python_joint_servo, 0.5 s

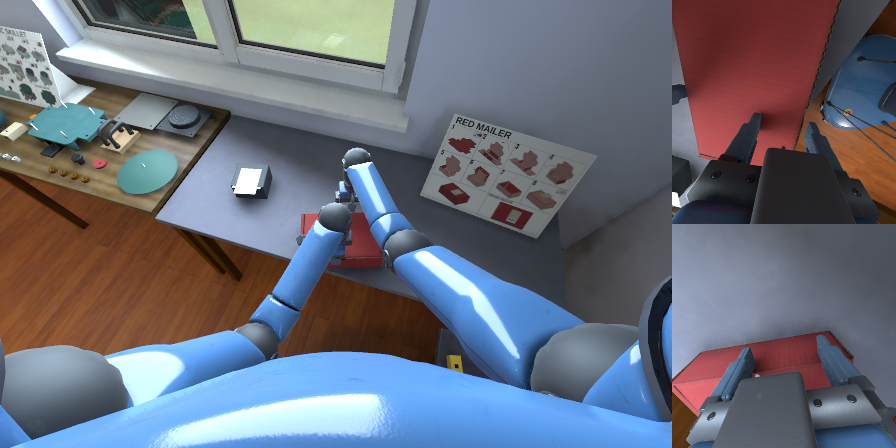R joints -14 38 48 0 -88 14, 622 -82 73, -4 0 -100, -1 -100 0, 90. L joints -33 12 92 -4 -98 -59, 466 -15 92, 11 0 -99, -99 1 -11, 64. Torso joints 717. Base. Head -2 59. Camera 98 -3 867, 51 -2 -86, -4 -100 0
right.servo_j([-0.240, 0.662, 0.832, 0.007, -1.530, 0.246])
right.gripper.move(0.090)
left.servo_j([-0.569, 0.205, 1.608, -0.062, -1.716, -1.023])
left.gripper.move(0.064)
torso.move(0.717)
base.move(0.000, 0.000, 0.000)
head.move(-0.040, 1.035)

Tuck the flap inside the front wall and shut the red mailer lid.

right.servo_j([-0.239, 0.667, 0.834, 0.007, -1.537, 0.244])
left.servo_j([-0.567, 0.205, 1.603, -0.059, -1.713, -1.023])
